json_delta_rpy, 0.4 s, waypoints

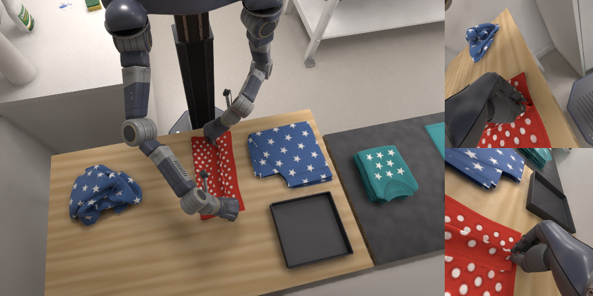R 601 -11 827, 0 -1 -100, 21 98 -1, 0, tips 17 41 125, 22 53 126, 4 48 124, -13 50 123, -29 52 110. L 282 -2 828, 0 0 -100, -8 100 0, 0, tips 16 -45 124, 22 -57 127, 4 -48 125, -13 -50 123, -29 -52 110. Base. Camera 781 -87 1852, -39 10 -92, 22 97 1

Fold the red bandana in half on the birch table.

{"right": {"position": {"x": 0.4, "y": -0.2, "z": 0.5}, "rotation": {"roll": 0.4, "pitch": -0.4, "yaw": 0.0}, "grip": 0.81, "thumb": {"thumb_x": -2.2, "thumb_y": -42.0, "thumb_z": -0.1}, "index": {"index_x": -0.5, "index_y": 40.0, "index_z": -0.9}, "middle": {"middle_x": -0.5, "middle_y": 43.3, "middle_z": 1.5}, "ring": {"ring_x": 0.5, "ring_y": 42.5, "ring_z": -0.9}, "little": {"little_x": 1.0, "little_y": 42.0, "little_z": -2.9}}, "left": {"position": {"x": 0.0, "y": 0.2, "z": 0.0}, "rotation": {"roll": -0.1, "pitch": 0.1, "yaw": 0.1}, "grip": 0.82, "thumb": {"thumb_x": -0.7, "thumb_y": 47.0, "thumb_z": 0.7}, "index": {"index_x": -1.2, "index_y": -36.6, "index_z": -1.8}, "middle": {"middle_x": -0.1, "middle_y": -43.4, "middle_z": 0.7}, "ring": {"ring_x": 0.0, "ring_y": -41.1, "ring_z": -0.4}, "little": {"little_x": 1.0, "little_y": -42.2, "little_z": -2.8}}, "base": {"forward": -0.4, "left": 0.7, "turn_left": 0.0}}
